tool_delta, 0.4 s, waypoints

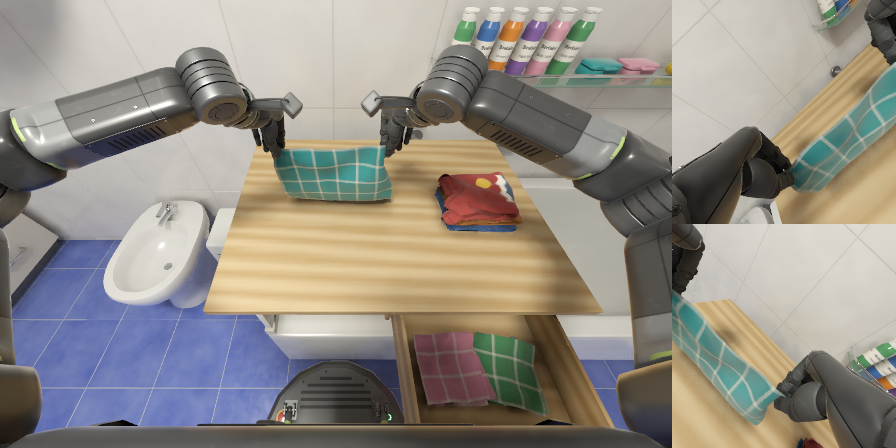R 114 335 466, -2 99 10, -20 -11 97, 0, tips 14 40 125, 22 49 125, 4 47 125, -13 47 122, -28 49 109. L -129 338 465, 1 99 10, -18 10 -98, 0, tips 14 -39 125, 21 -51 126, 4 -47 126, -13 -47 122, -28 -49 110. Base. Head 0 50. Camera 1366, 0 80 61, 100 0 0

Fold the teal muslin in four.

R505466521495500500500t502516495i498493497m501497498r500500500l500500500 L506534520505501500500t502485495i499510496m501504498r500500500l500499500 B499500500
